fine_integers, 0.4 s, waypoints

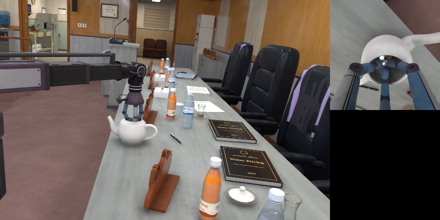R 514 -547 105, 0 0 -100, 98 18 0, 16, tips 0 -16 146, 14 8 146, -14 8 147. Camera -800 -569 547, 96 -9 -27, -7 -99 9
51387,-54702,10497,20138,24108,-16,1597,0,-1627,14550,1370,795,14570,-1364,808,14670

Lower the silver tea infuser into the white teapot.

51403,-54614,14257,20131,24108,-17,1843,0,-1674,14643,1463,859,14635,-1464,908,14670
